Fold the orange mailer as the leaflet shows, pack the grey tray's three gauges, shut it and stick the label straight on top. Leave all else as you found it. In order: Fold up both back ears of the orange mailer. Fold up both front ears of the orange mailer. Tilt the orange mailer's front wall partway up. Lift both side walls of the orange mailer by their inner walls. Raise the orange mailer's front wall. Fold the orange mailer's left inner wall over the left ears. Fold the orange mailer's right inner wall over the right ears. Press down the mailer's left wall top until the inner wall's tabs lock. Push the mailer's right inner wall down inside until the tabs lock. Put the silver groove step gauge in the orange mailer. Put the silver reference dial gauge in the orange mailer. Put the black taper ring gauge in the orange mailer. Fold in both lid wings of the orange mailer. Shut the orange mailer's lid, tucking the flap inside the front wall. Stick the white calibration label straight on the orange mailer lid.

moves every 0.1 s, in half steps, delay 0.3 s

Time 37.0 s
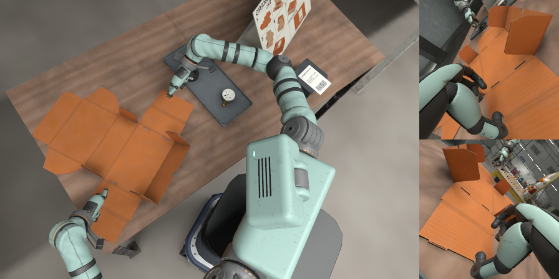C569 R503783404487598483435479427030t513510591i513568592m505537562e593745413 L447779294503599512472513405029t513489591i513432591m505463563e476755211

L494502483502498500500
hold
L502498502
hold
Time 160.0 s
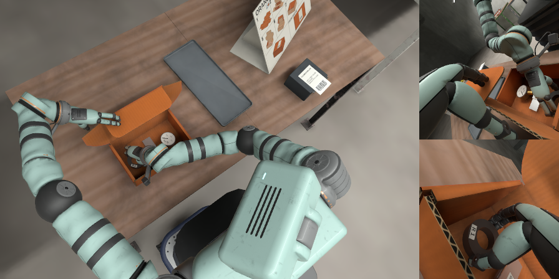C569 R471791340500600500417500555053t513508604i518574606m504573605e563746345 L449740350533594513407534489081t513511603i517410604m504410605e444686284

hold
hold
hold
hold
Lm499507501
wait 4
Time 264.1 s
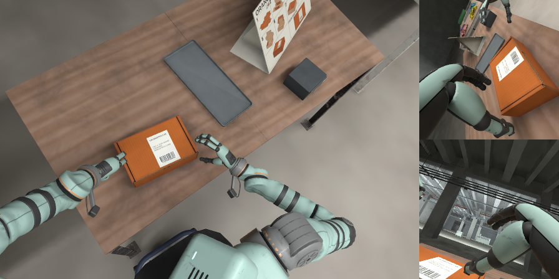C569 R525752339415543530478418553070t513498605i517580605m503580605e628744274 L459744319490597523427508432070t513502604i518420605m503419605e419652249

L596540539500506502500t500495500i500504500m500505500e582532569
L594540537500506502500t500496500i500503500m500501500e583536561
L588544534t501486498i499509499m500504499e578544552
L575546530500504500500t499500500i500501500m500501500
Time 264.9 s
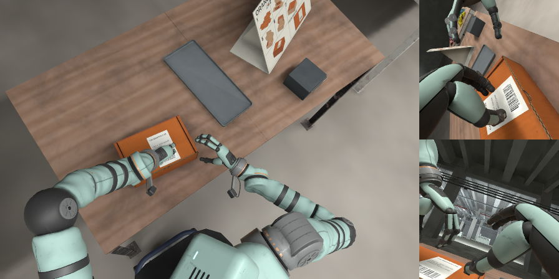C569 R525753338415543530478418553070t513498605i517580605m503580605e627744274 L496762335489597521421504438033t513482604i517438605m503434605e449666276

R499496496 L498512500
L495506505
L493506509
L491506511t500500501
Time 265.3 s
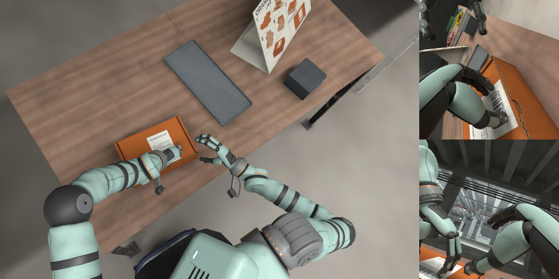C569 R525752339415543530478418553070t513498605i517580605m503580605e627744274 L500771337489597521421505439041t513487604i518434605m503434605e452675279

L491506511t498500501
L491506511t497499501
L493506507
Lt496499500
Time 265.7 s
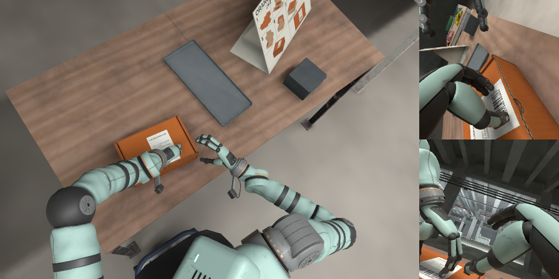C569 R525752338415542530478418553070t513498605i517580605m503580605e627744274 L499771338488597521421504438041t515488604i518434605m503434605e453675279

hold
hold
L496484501t499506500i500494500m500494500
L494462499t500514500i500488500m500489500
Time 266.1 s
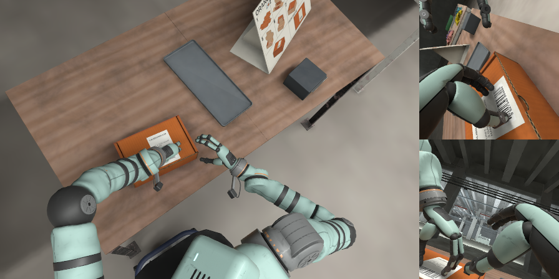C569 R525752338415543530478418553070t513498605i517580605m503580605e627744274 L499771340488597521421504438041t513487605i518434605m503434605e453675279

L486450490t501516500i500486500m500487500
L473448480t502511500
L451450467t502504500m500495500
L431454455502502498500
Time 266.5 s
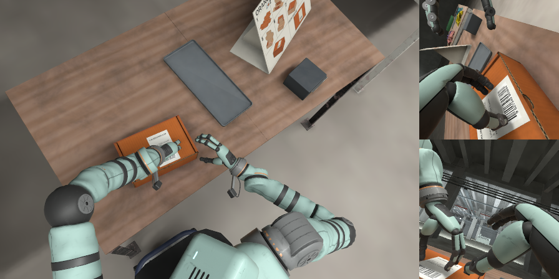C569 R525753339415543530478418553070t513498605i517580605m503580605e627744274 L498768340489597521421504439050t511492605i518429605m503429605e452673279

L423456452
L421458453502500498500
L423458454
L425456452500500498500
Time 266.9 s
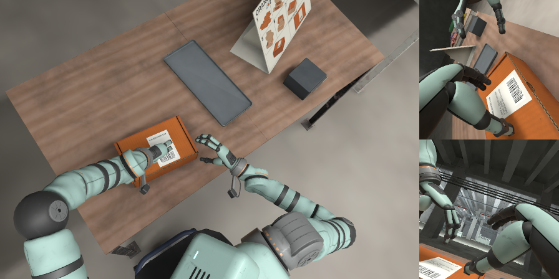C569 R525752338415542530478418553070t513498605i517580605m503580605e628744274 L488758334490597523421506439070t513502605i518419605m503420605e441663272

L425456452
L429460455500502498500
L456474472
L482490488
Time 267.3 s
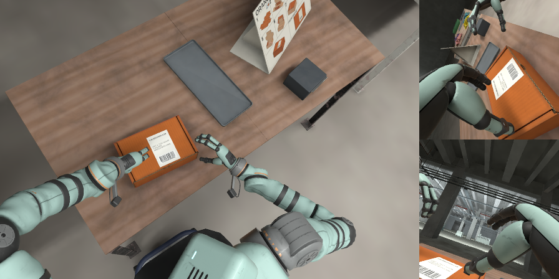C569 R525752339415543530478418553070t513498605i517580605m503580605e628744274 L471749324491597524421508439070t513502605i518419605m503420605e425656259

hold
hold
hold
hold
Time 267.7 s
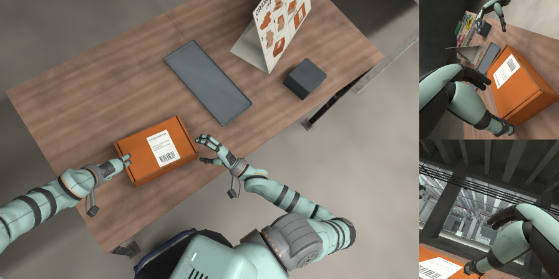C569 R525752338415543530478418553070t513498605i517580605m503580605e628744274 L461743318493597524421509440070t513502605i518419605m503420605e419653250

hold
hold
hold
hold
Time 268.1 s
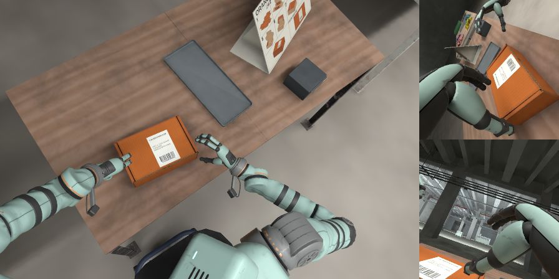C569 R525752339415543530478418553070t513498605i517580605m503580605e628744274 L462743318492597524421509440070t513502605i518419605m503420605e419652250

hold
hold
hold
hold
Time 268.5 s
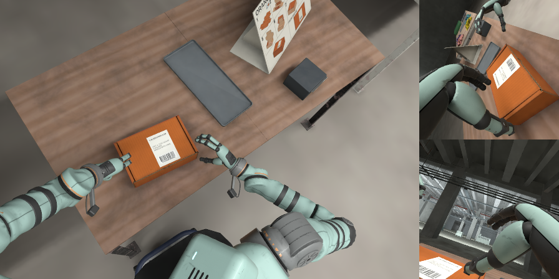C569 R525752338415543530478418553070t513498605i517580605m503580605e628744274 L462743318492597524421509440070t513502605i518419605m503420605e419652250

hold
hold
hold
hold
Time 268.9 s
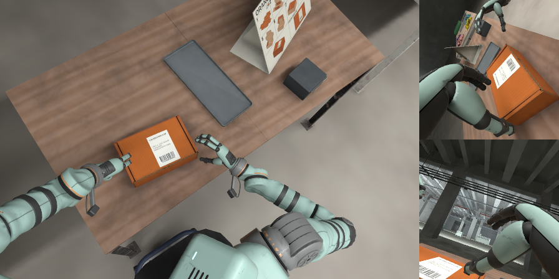C569 R525752338415543530478418553070t513498605i517580605m503580605e628744274 L462743318492597524421509440070t513502605i518419605m503420605e419652250

done
